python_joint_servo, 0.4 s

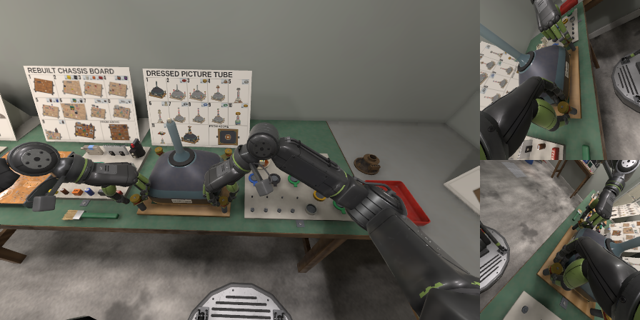R joints 57 17 -59 106 77 -81 -24, 364 64 73, 1 0 -100, -17 99 0, 21, tips 15 24 125, 24 60 126, 6 61 125, -10 40 66, -21 39 60. L joints 89 89 -98 117 111 -52 -46, 366 316 71, 1 -1 -100, -45 90 -1, 31, tips 16 -23 124, 24 -70 126, 6 -67 125, -10 -42 61, -22 -40 55. Torso joints 304. Base. Head 2 47. Camera 101 5 524, 68 2 -73, 3 -100 0
right.servo_j([0.992, 0.288, -1.036, 1.846, 1.344, -1.417, -0.411])
right.gripper.move(0.021)
right.move_thumb(0.015, 0.024, 0.125)
right.move_index(0.024, 0.060, 0.126)
right.move_middle(0.006, 0.061, 0.125)
right.move_ring(-0.010, 0.040, 0.066)
right.move_little(-0.021, 0.039, 0.060)
left.servo_j([1.549, 1.552, -1.710, 2.046, 1.944, -0.913, -0.796])
left.gripper.move(0.031)
left.move_thumb(0.016, -0.023, 0.124)
left.move_index(0.024, -0.070, 0.126)
left.move_middle(0.006, -0.067, 0.125)
left.move_ring(-0.010, -0.042, 0.061)
left.move_little(-0.022, -0.040, 0.055)
torso.move(0.304)
base.move(0.000, 0.000, 0.000)
head.move(0.031, 0.821)

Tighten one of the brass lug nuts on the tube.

right.servo_j([0.991, 0.289, -1.035, 1.846, 1.344, -1.417, -0.412])
right.gripper.move(0.002)
right.move_thumb(0.018, 0.054, 0.114)
right.move_index(0.021, 0.047, 0.120)
right.move_middle(0.006, 0.047, 0.118)
right.move_ring(-0.010, 0.040, 0.064)
right.move_little(-0.021, 0.039, 0.057)
left.servo_j([1.549, 1.550, -1.710, 2.047, 1.942, -0.913, -0.793])
left.gripper.move(0.030)
left.move_thumb(0.015, -0.025, 0.124)
left.move_middle(0.006, -0.071, 0.126)
left.move_ring(-0.010, -0.041, 0.065)
left.move_little(-0.021, -0.040, 0.057)
base.move(0.000, 0.000, -0.001)
